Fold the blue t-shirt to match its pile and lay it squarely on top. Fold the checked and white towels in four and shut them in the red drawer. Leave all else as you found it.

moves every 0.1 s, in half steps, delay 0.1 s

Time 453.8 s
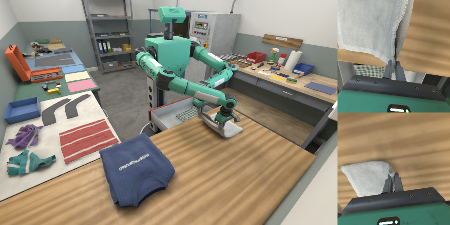C535 R594662435502600503416503445007e503588452 L568662475504600501416504445010e627605544

R519440520499498502500 L519442520499500502500
R520440521498498503500 L519442520499500502500
R519442522498498503500 L519442520498498503500
R517442523 L515440522
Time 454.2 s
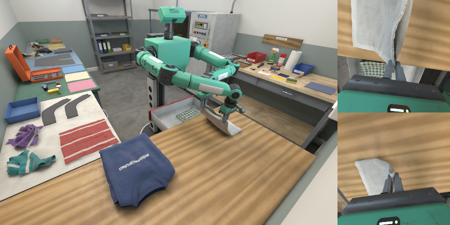C535 R598650439500600502417501445007e507582454 L572650479502600499416501445010e632600548

R514442524499498502500 L512440523499498502500
R510440526 L507440525e517468514
R507440529 L506442526500498500500
R507440529500498500500 L503442527
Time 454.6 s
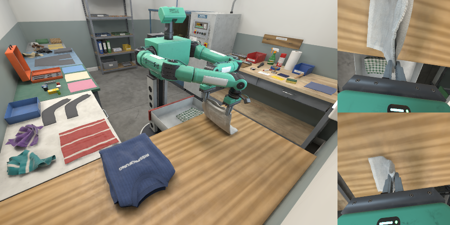C535 R602638443499600502417500444007e510575456 L575638483500600498417499444010e637595551

R507442529 L505442528
R507442529500496500500 L505440528500498500500e512458511
R506442531 L503440527500496500500e515440513
R503442531 L499440530e512442516
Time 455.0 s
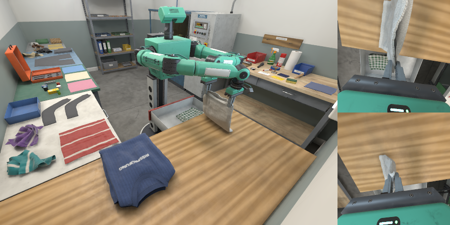C535 R603626449499600502418500443007e511569458 L576626489500600498418499443010e640588554

R497444533500498500500 L496444532503498499500
R481458538 L479458537e505470507
R466468540 L466468540e500454504
R454478541 L456478542e496458500
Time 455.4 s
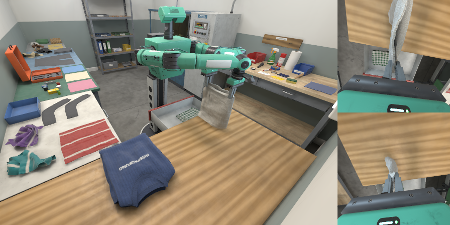C535 R603616456499600502419500442007e510563458 L575615495501600499419500442010e641577557

R450480543 L451482541e492474493
R450484543 L450486543
R453486542 L453484542
R461488536 L461486536
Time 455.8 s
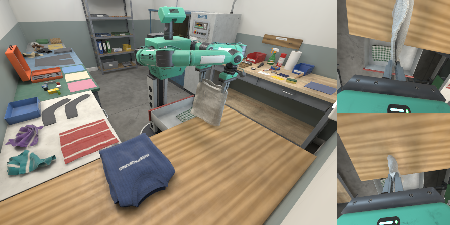C535 R594612465499600501419500442007e501559454 L566612504501600499419500442010e640571556

R472490525 L472490525
R485494514 L485496514
L494498506
hold
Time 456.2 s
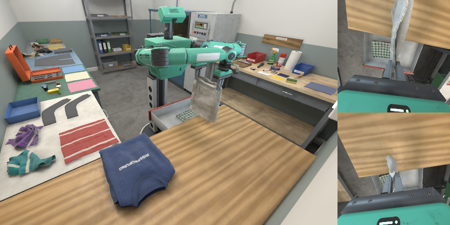C535 R588610470499600502419500442007e497558453 L560610509501600499419500442010e639569554

R499498502
hold
hold
L496498502
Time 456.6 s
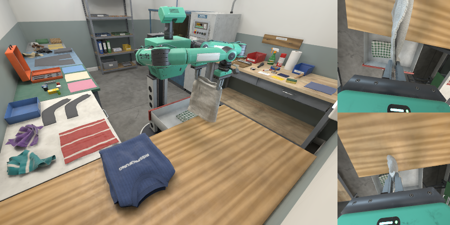C535 R588610470499600502419500442007e497558453 L560610509501600499419500442010e639569554

R497498501 L496500502
hold
R496498502
hold
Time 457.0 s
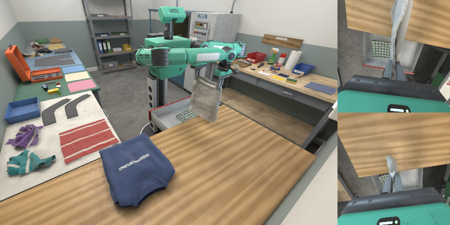C535 R588610470499600502419500442007e497558453 L560610509501600499419500442010e638569554

hold
hold
hold
hold
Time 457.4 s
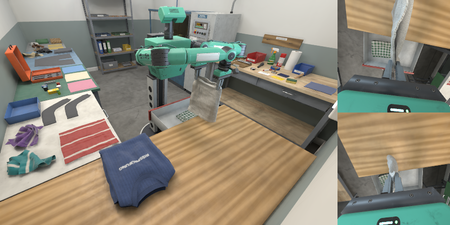C535 R587610470499600502419500442007e496558453 L560610509501600499419500442010e638569554

hold
hold
hold
hold
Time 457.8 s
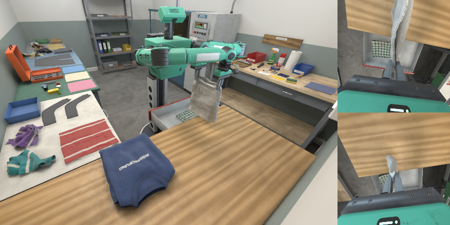C535 R587610470499600502419500442007e496558453 L560610509501600499419500442010e638569554

hold
hold
B496500500
B484498501
B469494501
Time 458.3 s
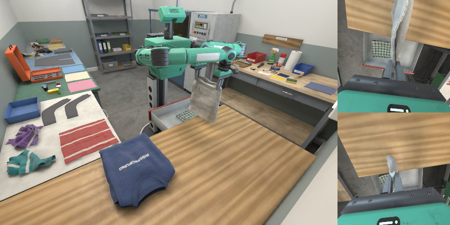C535 R587610470498600502419500442007e496558453 L560610509501600499419500442010e638569554

B455491501
B446490501
R492496502498500499500 L491496504 B441490502
R501500498 B443490502
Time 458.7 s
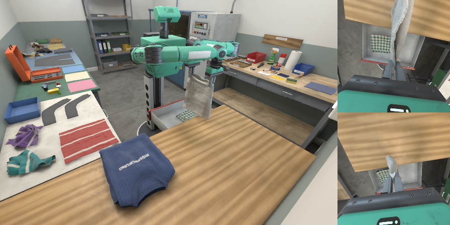C535 R575610483499600502419500441007e484557464 L547610522501600499419500442010e626569566

B450491501
B460493501
B474496501
hold
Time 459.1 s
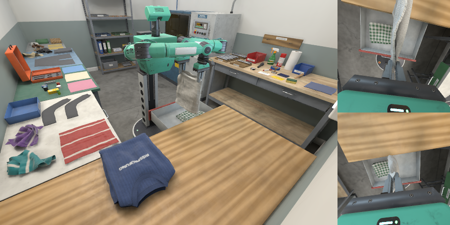C535 R560610498499600501419500441007e470558480 L532610537501600499419500441010e611569582

hold
hold
hold
hold
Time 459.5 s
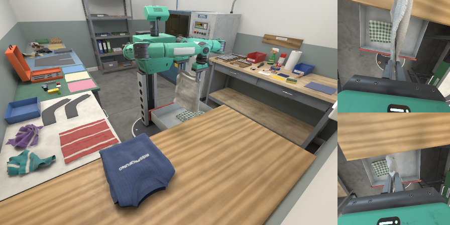C535 R560611499498600502419500441007e468558482 L532610538500600500419500441010e609569584

hold
hold
hold
hold
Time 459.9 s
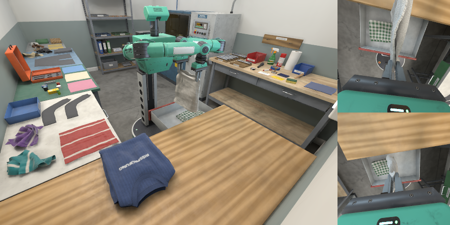C535 R559610500499600501419500441007e468557482 L530610539501600499419500441010e609569584

hold
hold
hold
hold
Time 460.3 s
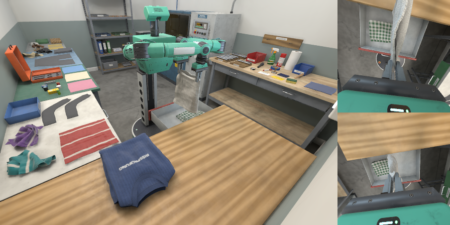C535 R559610500499600501419500441007e468558482 L531610539501600499419500441010e609569584

E499505
E496522
E492543
E490553
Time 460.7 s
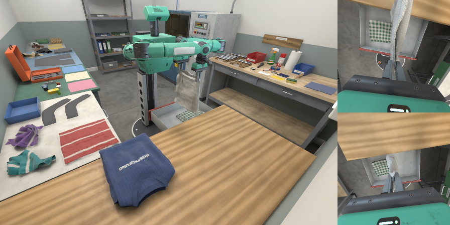C535 R559610500499600501419500441007e468558482 L531610539501600499419500441010e609569584

E492544
hold
hold
hold
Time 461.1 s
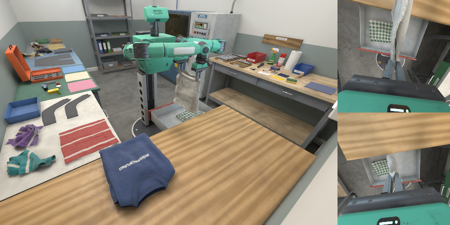C535 R559610500499600501419500441007e468558482 L531610539501600499419500441010e609569584

hold
hold
hold
hold
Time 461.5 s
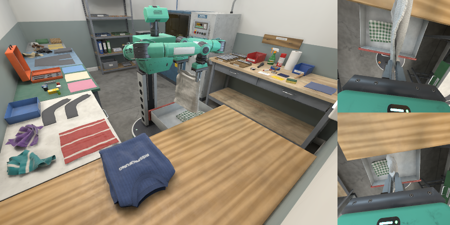C535 R559610500499600501419500441007e468558482 L531610539501600499419500441010e609569584

hold
hold
hold
hold
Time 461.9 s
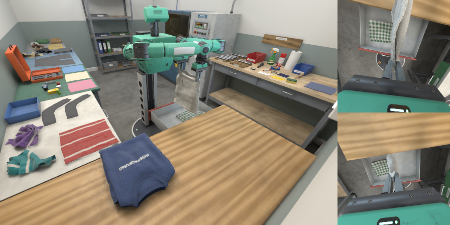C535 R559610500499600501419500441007e468558482 L531610539501600499419500441010e609569584

hold
hold
hold
hold
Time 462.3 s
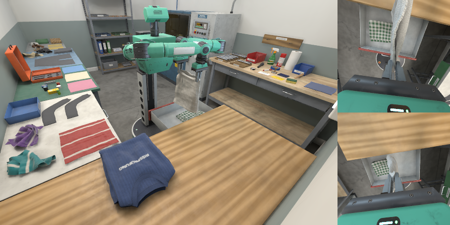C535 R559610500499600501419500441007e468558482 L531610539501600499419500441010e609569584

hold
hold
hold
hold
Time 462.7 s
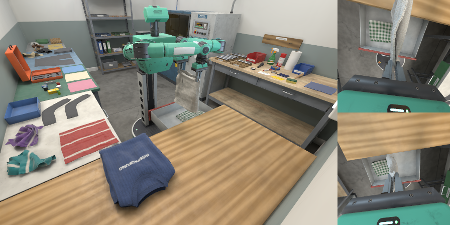C535 R559610500499600501419500441007e468558482 L531610539501600499419500441010e609569584

hold
hold
hold
hold
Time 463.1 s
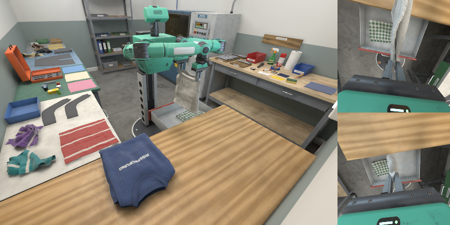C535 R559610500499600501419500441007e468558482 L531610539501600499419500441010e609569584

R489504499 L489504499
R480510494 L481510497
R469516490 L469518490
R462520487 L462520487
